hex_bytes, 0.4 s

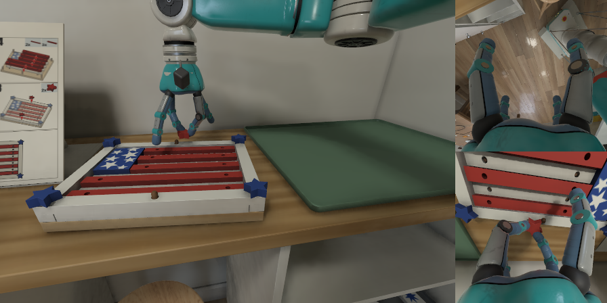R -85 132 408, 0 100 -1, -83 1 55, 12, tips 0 -12 122, 75 0 122, 0 13 122, -83 0 119. L -353 -1 -44, 0 100 0, 79 0 62, 126, tips 0 73 123, 73 0 123, 0 -73 123, -73 0 123. Base. Head -38 24. Camera 202, 0 41 91, 100 0 0

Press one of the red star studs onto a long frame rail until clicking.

8A486F80F80E8007BFFFF800800800800800800800800800800800800800800800800800800000800800800800800800800800800800800800800800800800800
